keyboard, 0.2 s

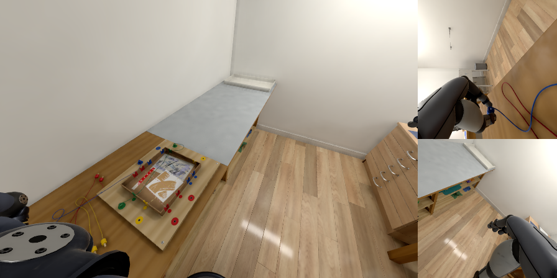R 430 165 195, 0 100 0, 34 0 94, 96, tips 15 -12 123, 21 106 124, 4 106 125, -13 107 122, -28 104 102. L -530 589 73, 65 75 -15, 20 3 98, 3, tips 14 -32 125, 16 -58 126, 6 -44 66, -9 -40 58, -21 -40 53. Base. Head 20 40. Camera 1444, 0 64 77, 100 0 0

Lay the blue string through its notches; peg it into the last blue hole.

L> a1 r3 w1 q6 j5 x3 middle 0 0 -2 little 0 -1 -1
